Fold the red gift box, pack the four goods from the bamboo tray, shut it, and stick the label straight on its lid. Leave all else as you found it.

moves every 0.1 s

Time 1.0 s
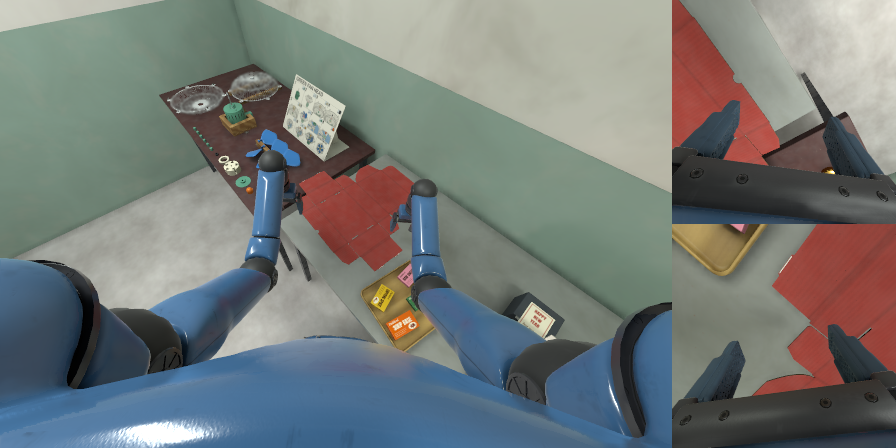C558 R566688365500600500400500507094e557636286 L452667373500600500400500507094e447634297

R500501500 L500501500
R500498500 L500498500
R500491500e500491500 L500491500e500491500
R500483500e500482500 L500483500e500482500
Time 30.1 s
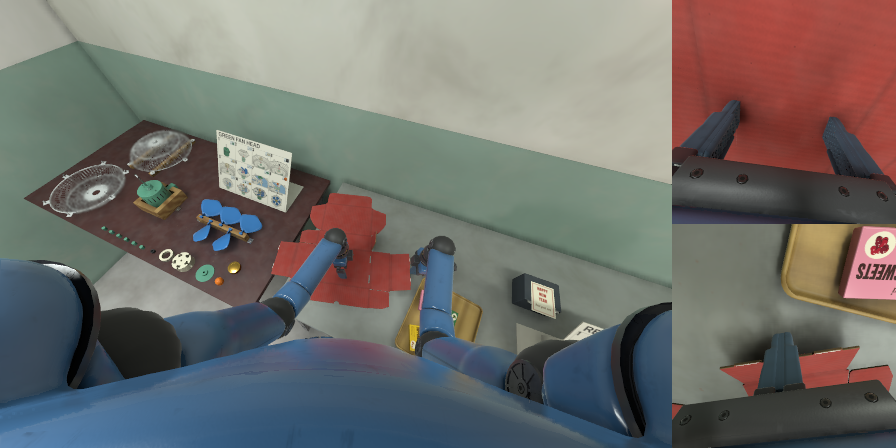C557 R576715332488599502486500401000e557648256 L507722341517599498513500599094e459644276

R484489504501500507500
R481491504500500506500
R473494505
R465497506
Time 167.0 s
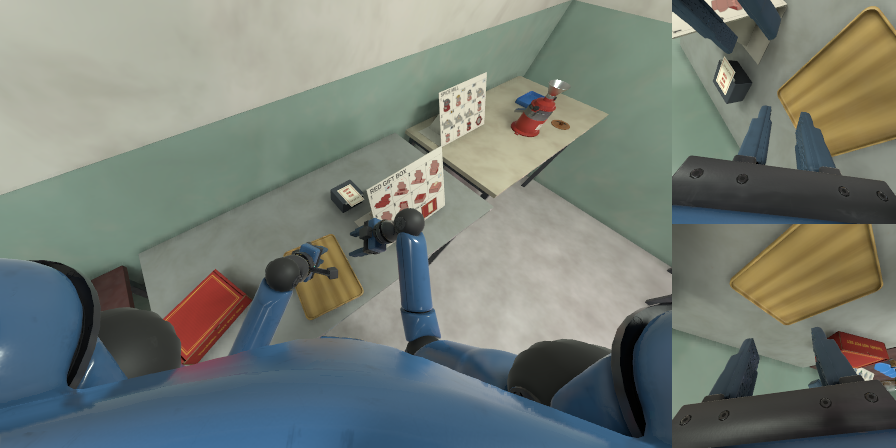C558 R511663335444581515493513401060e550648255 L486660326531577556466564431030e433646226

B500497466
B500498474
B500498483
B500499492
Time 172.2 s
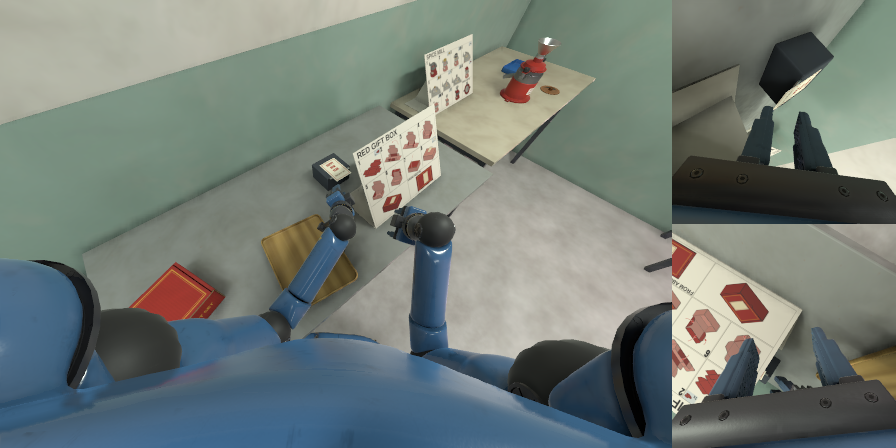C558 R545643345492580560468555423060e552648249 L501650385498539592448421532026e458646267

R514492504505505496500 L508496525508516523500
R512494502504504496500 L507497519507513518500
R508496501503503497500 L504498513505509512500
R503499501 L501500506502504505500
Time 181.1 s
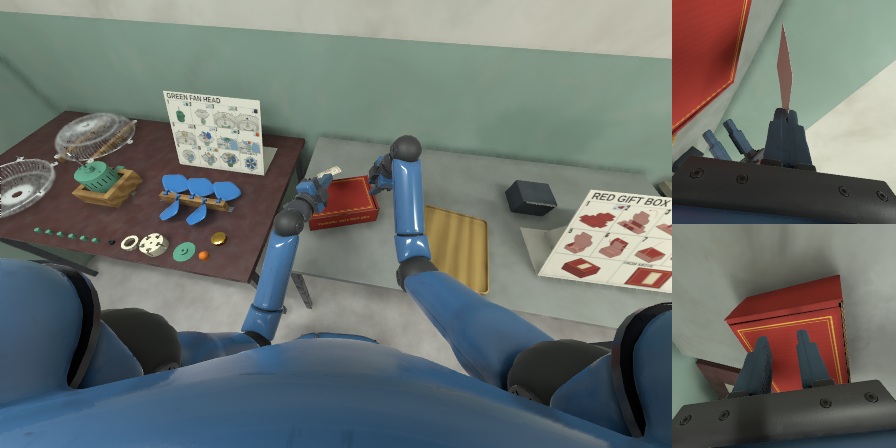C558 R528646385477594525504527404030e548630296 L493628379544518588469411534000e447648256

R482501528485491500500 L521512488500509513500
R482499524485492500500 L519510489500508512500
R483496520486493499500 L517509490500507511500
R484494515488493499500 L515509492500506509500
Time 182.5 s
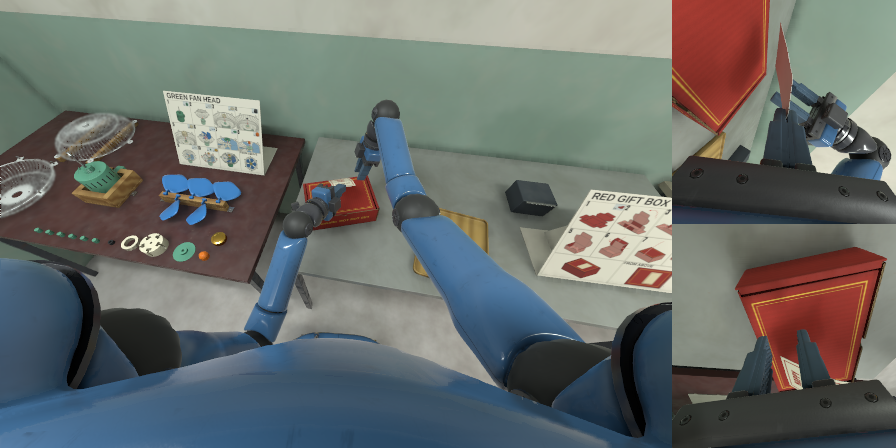C558 R519644397476597496518500402030e542599321 L503633373551528582493407537000e448648256

hold
L497516502503499501500
L495530504506499502500
L496530502505500502500
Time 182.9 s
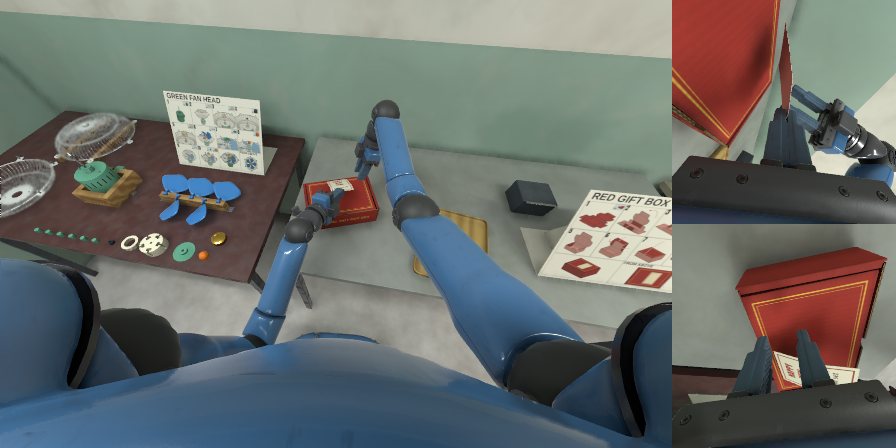C558 R519644397476597496518500402030e542599321 L501641374549525583494405532000e447649254

R497502499500500499500 L499524500
R482506494501500494500 L500521498
R466512488502500488500 L501521497
R458516487503500484500 L500518496
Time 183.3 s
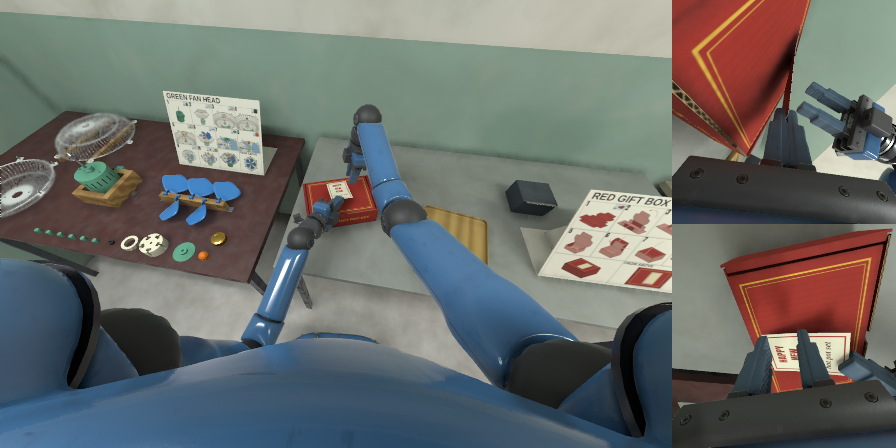C558 R511647394485599497518500402030e535601319 L501649374549524583495405531000e445649251

R460519489503500485500 L499515497
R475521493502500491500 L500510499
R493522498
R502518500 L501501500500500500500
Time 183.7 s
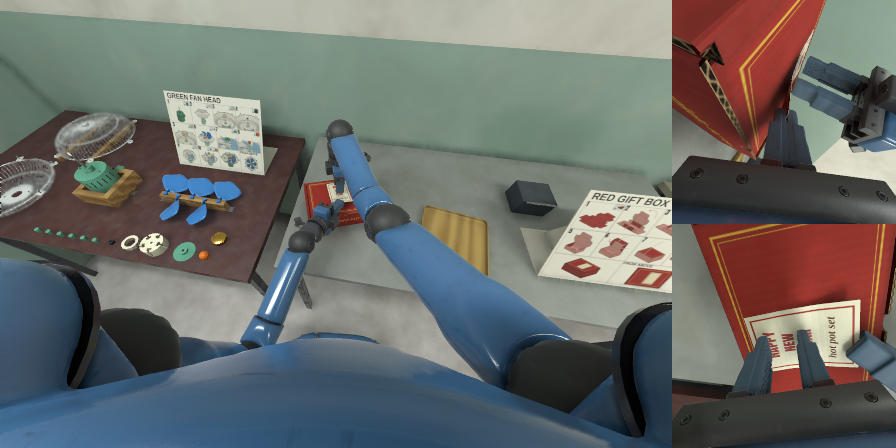C558 R500656391500600500518500402030e526602316 L502653373549524583495405531000e445649250

R502512500 L501501500500500500514
R500508500 L500499500
L500496500
L500495500
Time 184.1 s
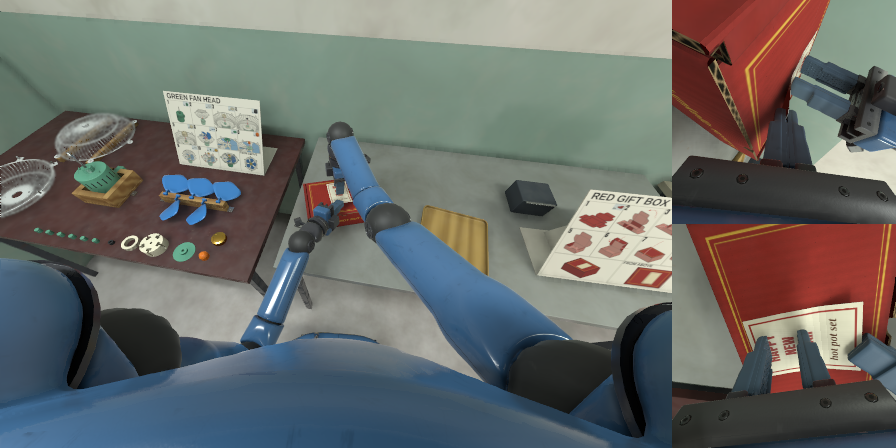C558 R500657392500600500518500402030e526601316 L502653374549525583495405531007e445649250

L499494498
L495496489
R500504499 L489494480
R501498497 L486493477
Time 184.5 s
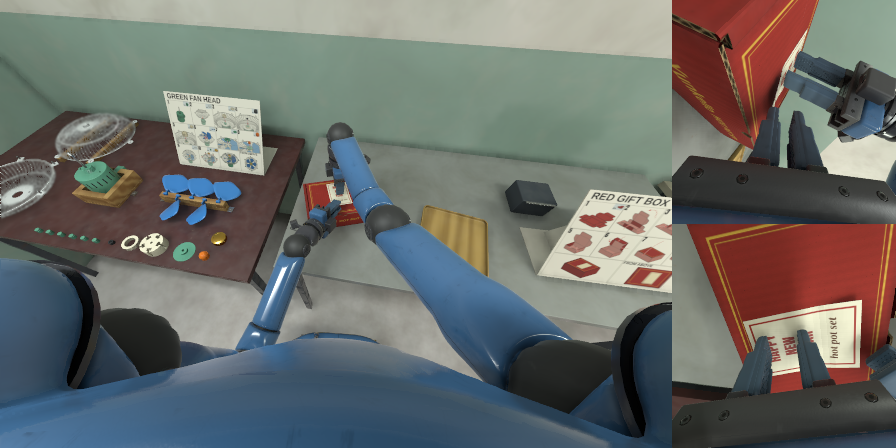C558 R500657391500600501518501402030e526602316 L498650368549524583495405531014e444649246

R501492493 L487492479
R504492481 L493495487
R506498466
R506504467
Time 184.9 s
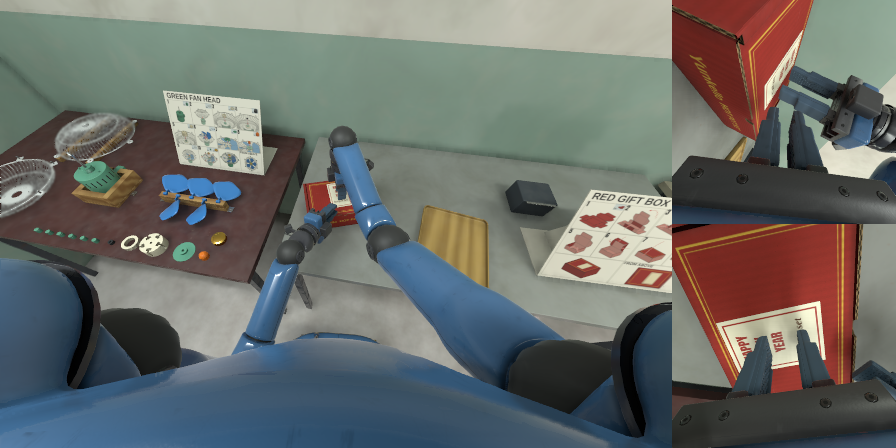C558 R502655381499600501518501402030e528613309 L496648363550524583495405531014e442648239

R504509481 L500501500
R501511494
R500510499499500499514
R499502502
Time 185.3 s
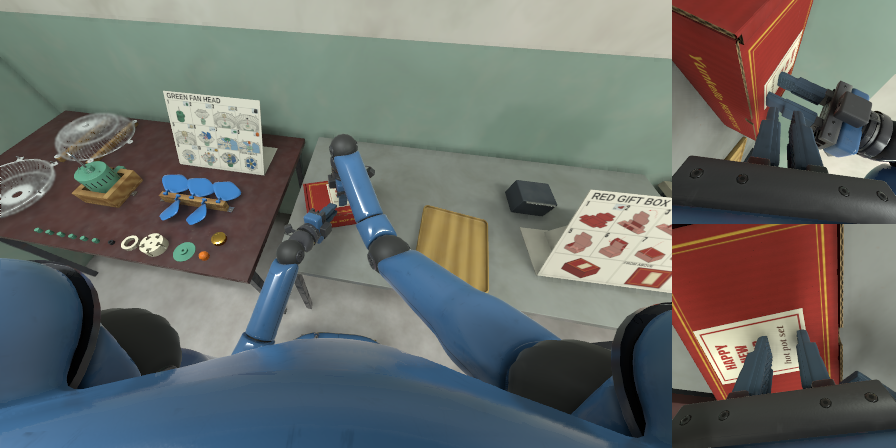C558 R503658378500600500518500402030e529618305 L496648363549524583495405531014e442648239

R499494505
R498492511
R498496516
R498502514
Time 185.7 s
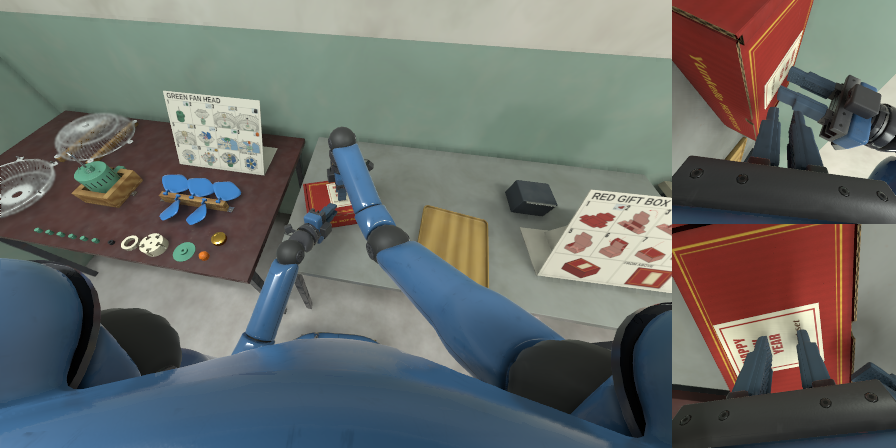C558 R502655383500600500518500402030e528613309 L496648363549524583495405531014e442648239

R498507508
R499509503
R500508500
hold
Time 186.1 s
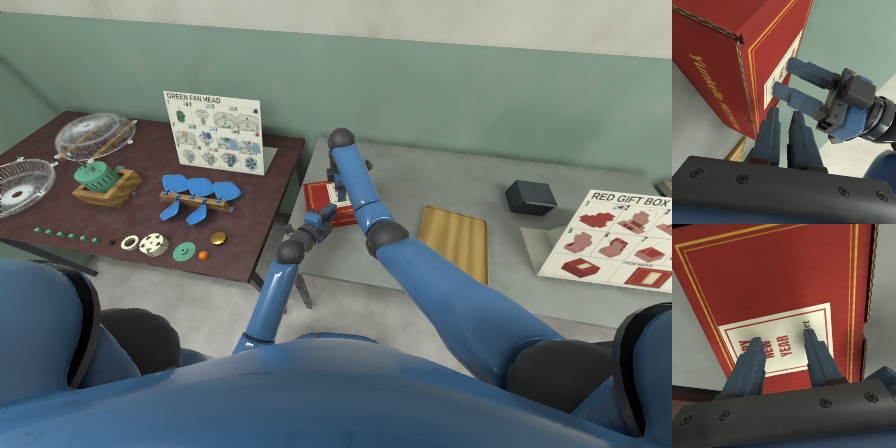C558 R501657385500600500518500402044e528611311 L496648363549524583495405531014e442648240

R500506500
hold
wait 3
L500502502
hold
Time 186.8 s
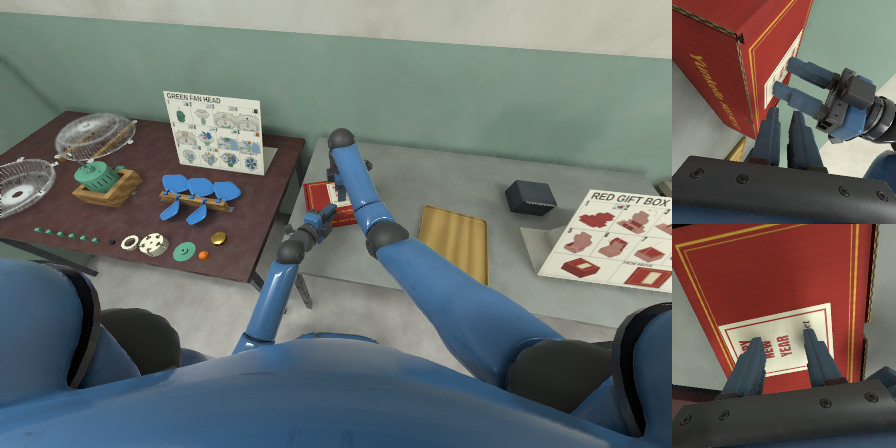C558 R501657385500600501518501402044e527611311 L496648363550524583495405531014e442648240

hold
R500503499
R500493499
R502481500501500501526 L498500501500500500540
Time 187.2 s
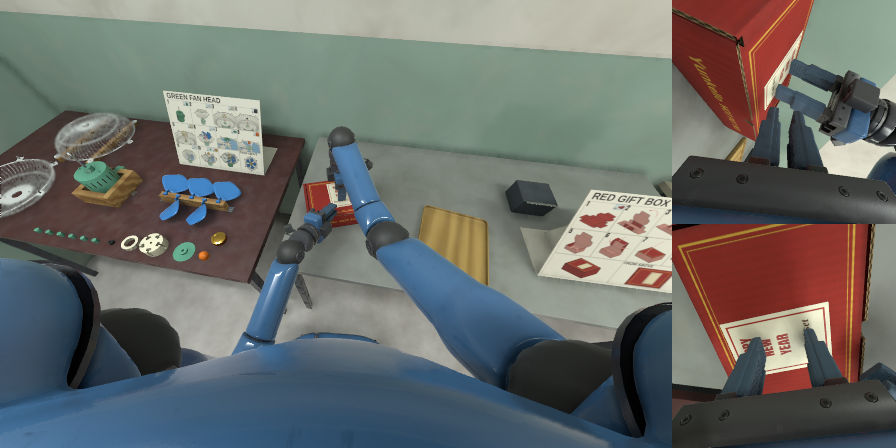C558 R501655385500600500518500402044e527611310 L496648363550524583495405531014e442648239

R515475504509502503500 L490490502502498502540
R529477506517504504500 L481480504503496504540
R540474506523506505500 L474473507505493506540
R547468505526507506500 L468469510506491508540
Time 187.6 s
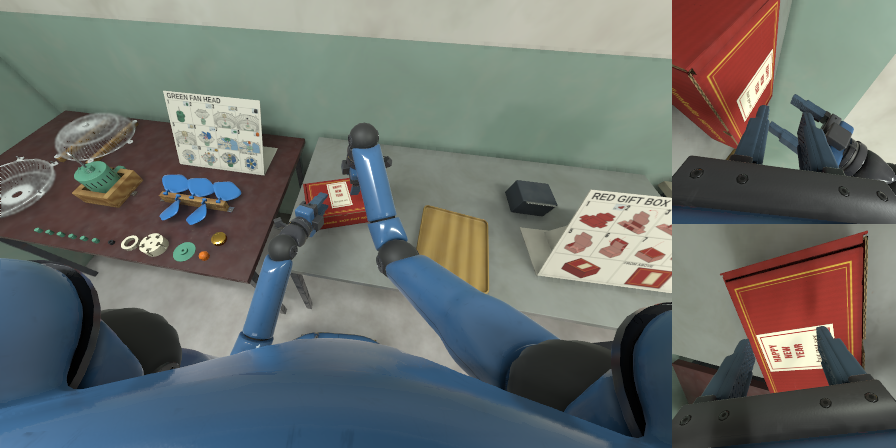C558 R515643387494596528510529405070e535621304 L486639366541522588499403525041e442648240

R551465503524509504500 L465466511509490508536
R551463500519510503500 L463465512512490508500
R550464499515511502500 L463466512514489508500
R548466499512511502500 L465467511515489507500
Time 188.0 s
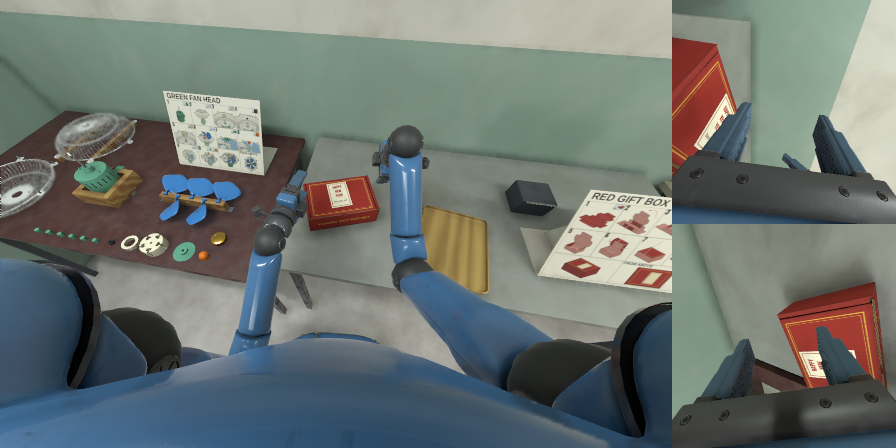C558 R537626387496584554495554416070e545630296 L470623371525509596509401507070e443649242

R540472498510509502500 L471472509512490506500
R530477497510507502500 L478479507508492505500
R517487498508504501500 L487489504504495503500
R506496499 L495497501502498501500
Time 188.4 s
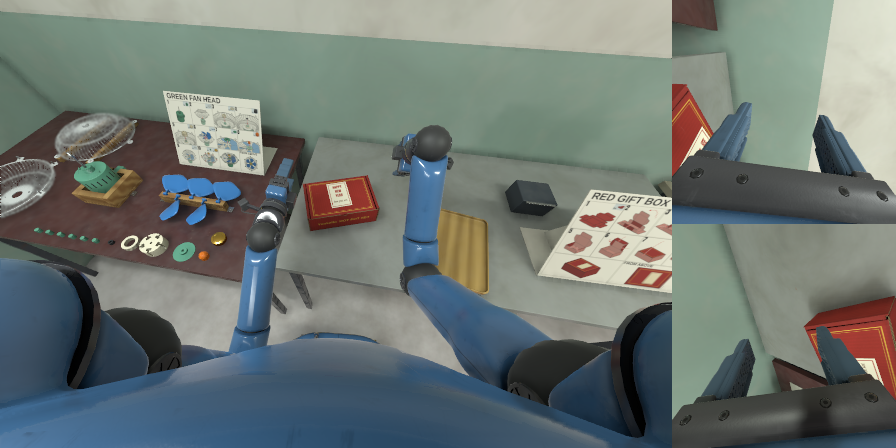C558 R547618386499576564487564424070e550631294 L462615374515501599515401498070e444649244

L499501500
hold
hold
hold
hold
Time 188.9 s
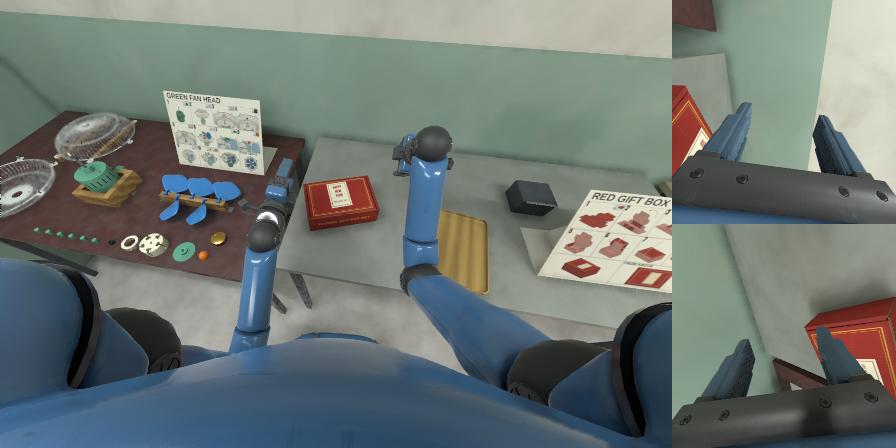C558 R548618386499577564487564424070e550631294 L462615374515500599515401498070e444649243

L501500499
hold
L500501499
hold
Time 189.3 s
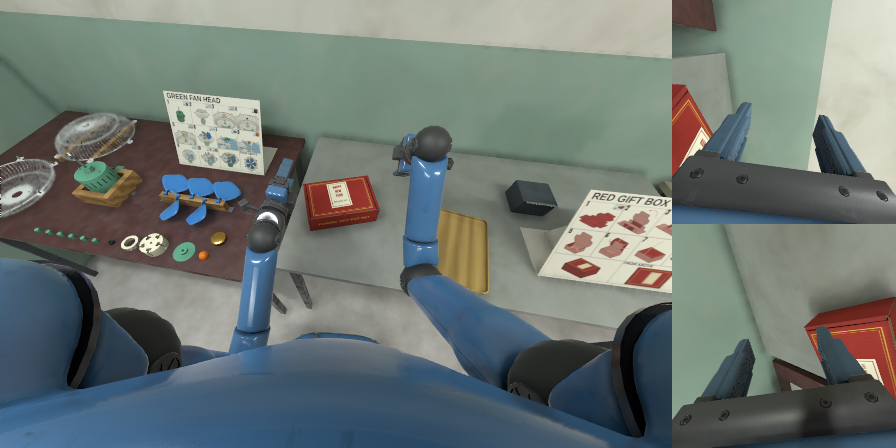C558 R548618386499577564487564424070e550631294 L462615373515500599515401498070e444649243

hold
hold
hold
hold
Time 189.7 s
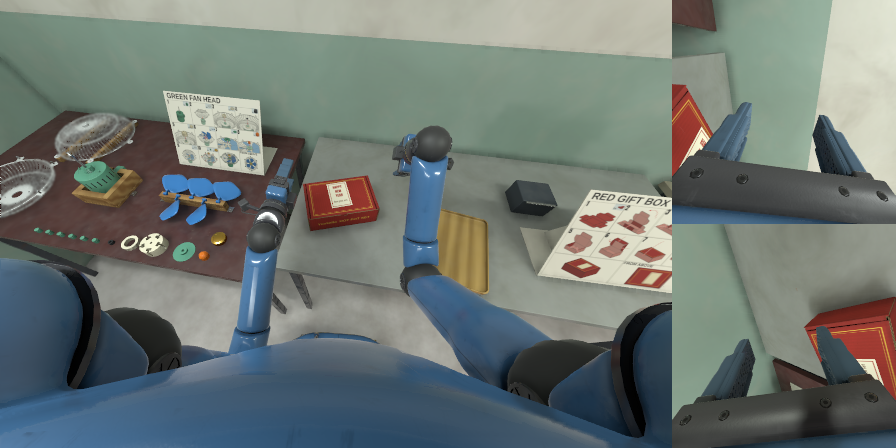C558 R548618386499577564487564424070e550631294 L462615373515500599515401498070e444649243

hold
hold
hold
hold
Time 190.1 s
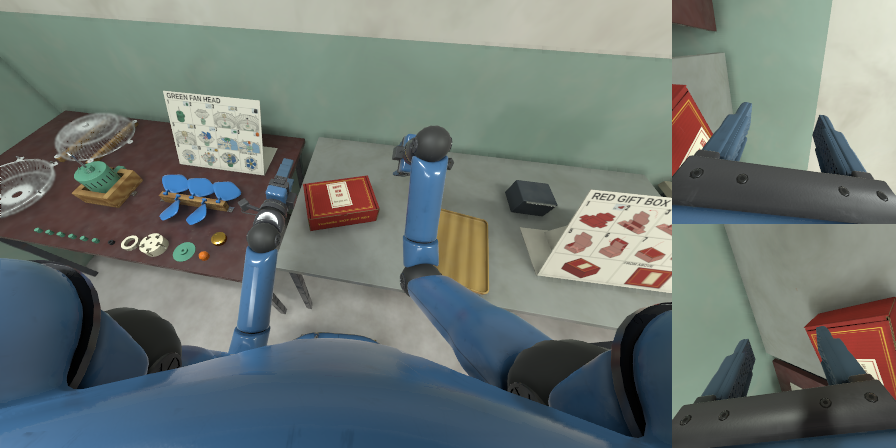C558 R548618386499577564487564424070e550631294 L462615373515500599515401498070e444649243

done
